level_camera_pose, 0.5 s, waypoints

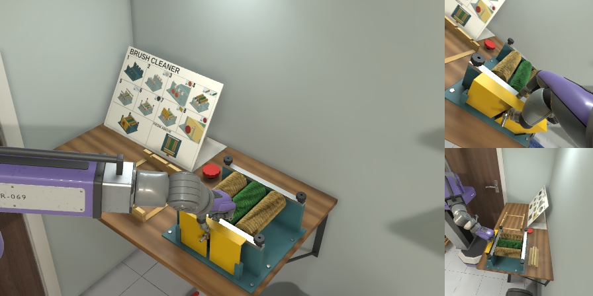R 14 827 821, 4 100 4, 61 -6 79, 6, tips 15 28 122, 15 65 123, 7 33 70, -8 29 65, -17 31 57. Base. Camera 955, 3 59 81, 100 -5 0
R504707455504600504561494579006t500500500i500500500m500500500r500500500l500500500 B500500500

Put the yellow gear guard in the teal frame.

R504707455504600504561495579009t500497500i500502500l500500501
